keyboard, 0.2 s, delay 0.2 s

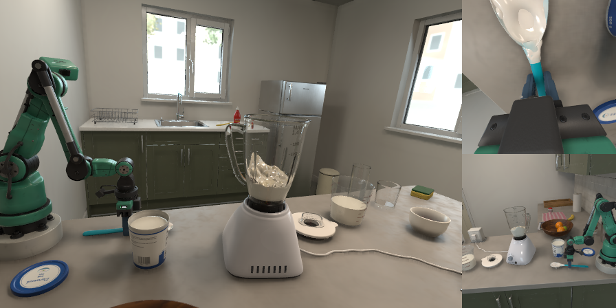R -259 391 616, 0 100 0, 19 0 -98, 15. Camera 405, 2 25 97, 100 -7 0

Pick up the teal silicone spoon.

> d39 r4 w23 x15
